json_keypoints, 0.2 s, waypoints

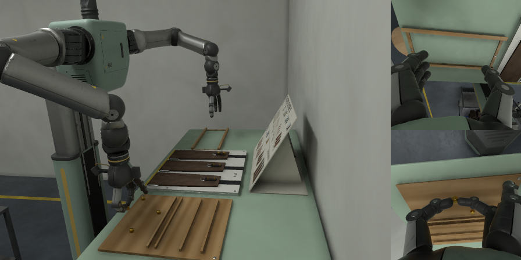R 316 -415 43, 1 3 -100, 2 100 3, 7, tips 0 -14 129, 23 91 139, 0 11 131, -23 93 137. L 455 389 145, 0 -1 -100, -1 -100 1, 105, tips 0 62 145, 23 -60 147, 0 -61 146, -23 -61 146. Base. Camera 718 -1165 505, -22 94 -28, 98 21 -6
{"right": {"points": [314.6, -418.7, 163.2, 315.3, -428.6, 42.9, 315.8, -401.6, 43.7], "thumb": [0.0, -14.3, 128.6], "index": [23.0, 90.8, 138.5], "middle": [0.0, 10.5, 130.5], "ring": [-23.0, 92.9, 137.2]}, "left": {"points": [455.1, 390.8, 265.3, 454.3, 326.8, 146.0, 455.5, 452.1, 144.6], "thumb": [0.0, 62.3, 144.9], "index": [23.0, -60.5, 146.7], "middle": [0.0, -60.7, 146.4], "ring": [-23.0, -60.8, 146.1]}, "base": [0.0, 0.0, 0.000]}

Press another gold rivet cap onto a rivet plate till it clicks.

{"right": {"points": [330.7, -388.1, 168.8, 331.2, -394.7, 48.6, 331.5, -374.7, 49.1], "thumb": [0.0, -12.7, 127.7], "index": [23.0, 90.7, 137.9], "middle": [0.0, 7.5, 129.3], "ring": [-23.0, 93.1, 137.0]}, "left": {"points": [455.8, 391.0, 264.9, 454.9, 326.8, 145.7, 456.1, 452.3, 144.2], "thumb": [0.0, 63.0, 144.9], "index": [23.0, -60.9, 146.9], "middle": [0.0, -60.6, 146.3], "ring": [-23.0, -60.9, 146.0]}}
